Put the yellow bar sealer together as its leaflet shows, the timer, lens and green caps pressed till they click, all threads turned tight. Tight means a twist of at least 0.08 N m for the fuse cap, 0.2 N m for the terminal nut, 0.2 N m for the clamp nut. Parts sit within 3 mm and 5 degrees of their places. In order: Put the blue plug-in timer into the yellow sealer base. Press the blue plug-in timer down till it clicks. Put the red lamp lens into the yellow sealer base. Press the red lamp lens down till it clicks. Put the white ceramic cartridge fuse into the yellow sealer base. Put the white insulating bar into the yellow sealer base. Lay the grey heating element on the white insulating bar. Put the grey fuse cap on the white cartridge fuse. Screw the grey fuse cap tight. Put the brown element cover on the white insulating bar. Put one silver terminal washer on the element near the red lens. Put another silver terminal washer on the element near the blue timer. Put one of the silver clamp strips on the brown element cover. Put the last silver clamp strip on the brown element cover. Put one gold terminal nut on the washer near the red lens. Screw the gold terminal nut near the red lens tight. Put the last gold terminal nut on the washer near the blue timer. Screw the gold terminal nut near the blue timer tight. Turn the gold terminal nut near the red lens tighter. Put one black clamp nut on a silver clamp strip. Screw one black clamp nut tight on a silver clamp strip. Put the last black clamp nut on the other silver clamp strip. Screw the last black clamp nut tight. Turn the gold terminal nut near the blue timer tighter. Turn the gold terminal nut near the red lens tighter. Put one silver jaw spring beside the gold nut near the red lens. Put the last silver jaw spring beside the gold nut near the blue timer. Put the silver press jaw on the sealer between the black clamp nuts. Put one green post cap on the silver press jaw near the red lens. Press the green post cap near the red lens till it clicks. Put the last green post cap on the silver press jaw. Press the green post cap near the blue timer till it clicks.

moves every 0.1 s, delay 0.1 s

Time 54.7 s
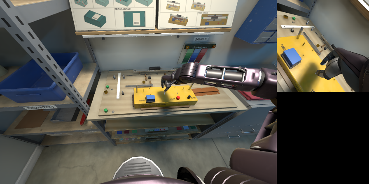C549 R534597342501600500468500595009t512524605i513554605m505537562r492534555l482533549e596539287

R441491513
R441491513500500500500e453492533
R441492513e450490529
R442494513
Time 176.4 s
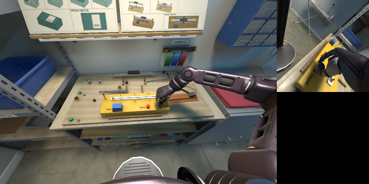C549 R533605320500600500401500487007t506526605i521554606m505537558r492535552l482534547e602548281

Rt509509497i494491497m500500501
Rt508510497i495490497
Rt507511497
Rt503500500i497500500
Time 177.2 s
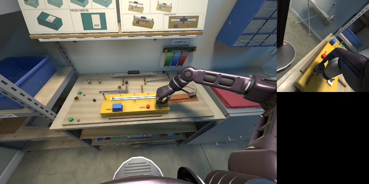C549 R533605320500600500401500487016t515520605i512559606m505537559r492535552l482534547e602548281

Rt486503500i513497500
Rt486506500i514494500
Rt491508500i508493500
Rt500510499i501491499
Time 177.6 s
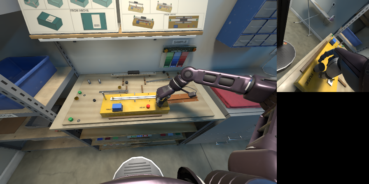C549 R533605320500600500401500487010t499524605i527555606m505537559r492535552l482534547e602548281

Rt507511499i495489498
Rt508511498i493489497
Rt509507500i494492498
Rt509506499
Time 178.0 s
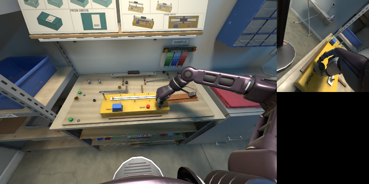C549 R533605320500600500401500487004t501528605i525552606m505537559r492535552l482534547e602548281

Rt510506499i495492497
Rt510507498i494492497
Rt511508497i493492496
Rt511509497i493492497
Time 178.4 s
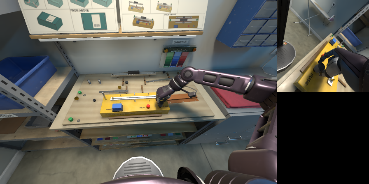C549 R533605320500600500401500487008t505525605i521554606m505537559r492535552l482534547e602548281

Rt511510497i494491497
Rt509511497
Ri498489497
Rt503499500i498501500
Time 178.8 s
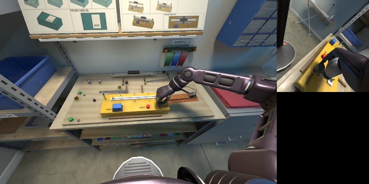C549 R533605320500600500401500487011t513523605i513556606m505537559r492535552l482534547e602548281

Rt502496500i498504500
Rt500496500i500504500
R499500499t495498499i505502499
Rt488502499i511498499
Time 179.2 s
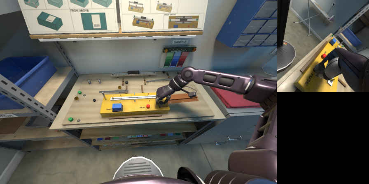C549 R533605320500600500401500487017t513520605i513560606m505537559r492535552l482534547e602548281

Rt485506500i514495500
Rt489507500i511493500
Rt497508500i504492500
Rt505510499i497490498
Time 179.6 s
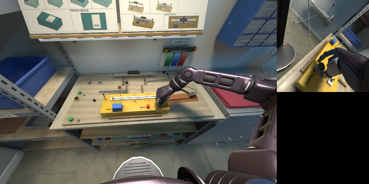C549 R533606320500600500401500487007t499526605i527553606m505537559r492535552l482534547e602548281

Rt508511499i494489498
Rt509507500i495492498
Ri495493498
Rt509506499i494493497
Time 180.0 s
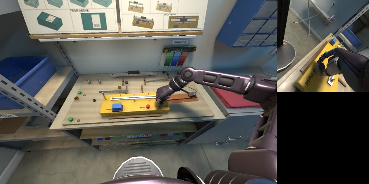C549 R533606320500600500401500487004t502528605i525551606m505537559r492535552l482534547e602548281

Rt510507498i494493497
Rt510508497i494493497
Rt510508497i494492497
Rt510509497i494491497
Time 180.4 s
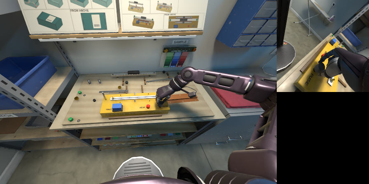C549 R533606320500600500401500487009t508525605i519554606m505537559r492535552l482534547e602548281

Rt509510497i495490497
hold
Rt503500500i498501500
Rt502497500i499504500
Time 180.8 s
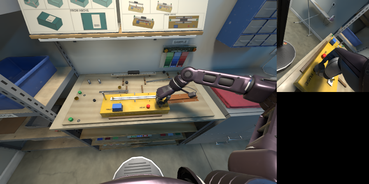C549 R533606320500600500401500487011t514523605i513556606m505537559r492535552l482534547e602548281

Rt501496500i499505500
Rt497497499i502503499
Rt490499500i508500500
Rt485504500i513496500
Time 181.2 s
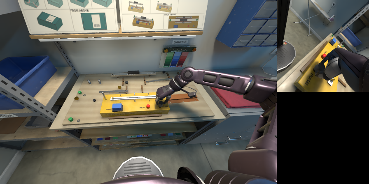C549 R533606320500600500401500487016t512520605i515559606m505537559r492535552l482534547e602548281

Rt486506500i514494500
Rt493508499i507493499
Rt502510499i500491499
Rt508511499i494489498
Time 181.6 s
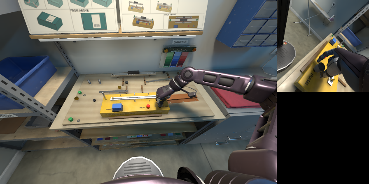C549 R533606320500600500401500487005t500527605i527552605m505537559r492535552l482534547e602548281

Rt510508500i494491498
hold
Rt509506499i495493497
Rt509507498i495493497
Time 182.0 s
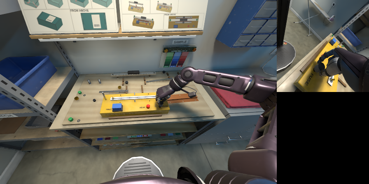C549 R533606320500600500401500487005t503527605i524551606m505537559r492535552l482534547e602548281

Rt510507497i494493497
Rt510508497i493493497
Rt510509497i493492497
Rt509510497i494491497
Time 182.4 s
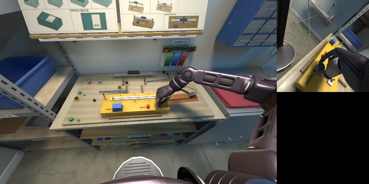C549 R533606320500600500401500487009t509524605i517554606m505537559r492535552l482534547e602548281

Rt508511497
Rt504500500i497500500
Rt502498500i498503500
Rt501496500i499505500
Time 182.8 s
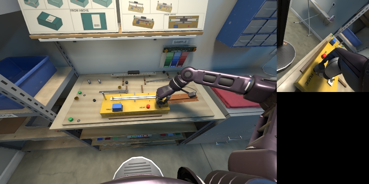C549 R533606320500600500401500487012t514522605i512557606m505537559r492535552l482534547e602548281

Rt499497500i501504500
Rt493498500i507502500
Rt487502500i512497500
Rt485506500i514494500
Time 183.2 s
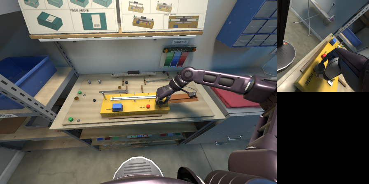C549 R533606320500600500401500487016t509520605i518560606m505537559r492535552l482534547e602548281

Rt490508500i509493500
Rt498509499i502492499
Rt506511499i496489498
Rt509511498i494489497
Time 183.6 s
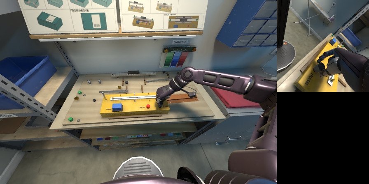C549 R533606320500600500401500487003t500529605i526551605m505537559r492535552l482534547e602548281

Rt509507499i495492498
Rt509506499
Rt509506499i494493497
Rt510506498i494493497
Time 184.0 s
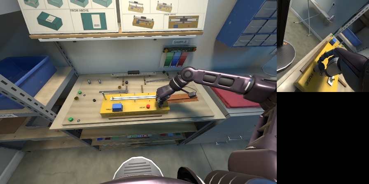C549 R533606320500600500401500487005t503528605i524552606m505537559r492535552l482534547e602548281

Rt511507498i493493497
Rt511508497i494492497
Rt511509497i494491497
Ri495490497
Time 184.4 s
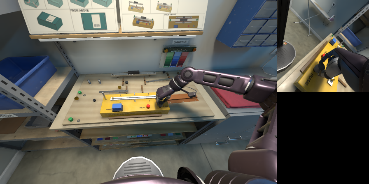C549 R533606320500600500401500487010t509524605i517555606m505537559r492535552l482534547e602548281

Rt508511497
Rt504500500i498501500
Rt502497500i499504500
Rt500496500
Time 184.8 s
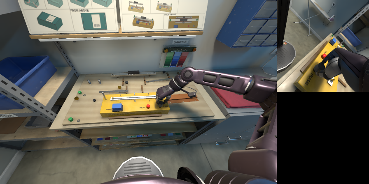C549 R533606320500600500401500487013t515522605i512557606m505537559r492535552l482534547e602548281

Rt495497500i504503500
Rt489500500i510500500
Rt485505500i514496500
Rt487507500i513493500
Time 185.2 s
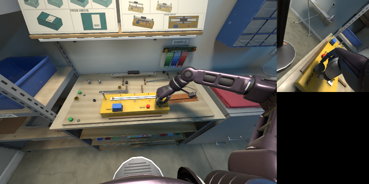C549 R533606320500600500401500487015t505520605i521559606m505537559r492535552l482534547e602548281

Rt495509499i506492499
Rt503510499i498490498
Rt508512498i493489497
Rt510507500
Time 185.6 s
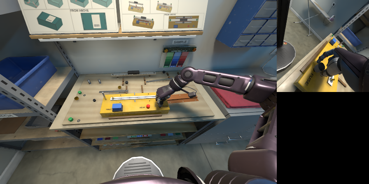C549 R533606320500600500401500487003t500529605i526551605m505537559r492535552l482534547e602548281

hold
Rt510506499i495492498
Rt510507498i494492497
Rt510507498i493492497
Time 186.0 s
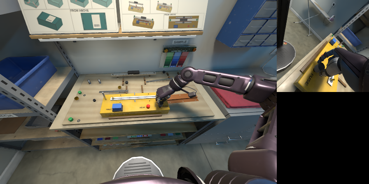C549 R533606320500600500401500487006t504526605i524552606m505537559r492535552l482534547e602548281

Rt511508497i493492497
Rt510510497i493491497
Rt509511497
Rt508512497i497490497
